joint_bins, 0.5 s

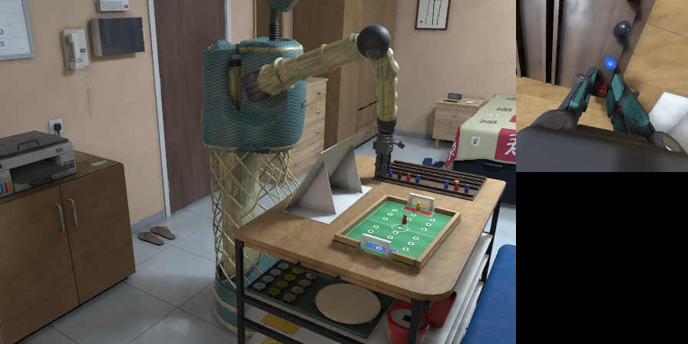R joints 115 13 42 118 97 43 104, 574 14 43, 0 0 -100, -22 -98 0, 28. Torso joints 725. Base. Camera 827 -1996 749, -37 86 -34, 92 39 -1

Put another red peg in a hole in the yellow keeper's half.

127 128 128 128 128 128 128 0 128 128 128 128
